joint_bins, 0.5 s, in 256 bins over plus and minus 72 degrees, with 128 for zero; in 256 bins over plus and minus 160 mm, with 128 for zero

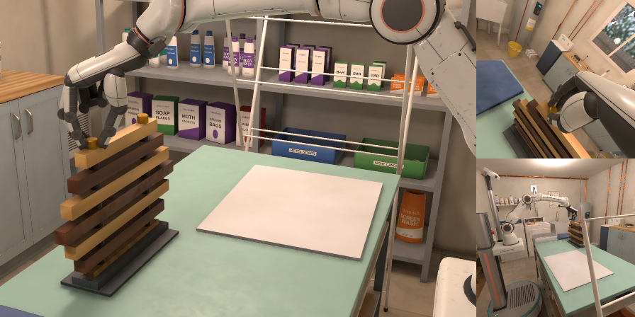R joints 4 34 65 12 51 -52, 842 27 310, 9 3 -100, 93 37 9, 13, tips 21 49 176, 35 83 179, 9 83 178, -14 59 81, -31 59 73. Torso joints 575. Base. Camera 220 930 664, 32 -88 -34, -94 -35 2

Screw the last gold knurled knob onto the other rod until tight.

127 126 131 125 124 137 0 128 129 127 128 127 127 127 127 127 128 129 127 127 129 127 128 128 128 128
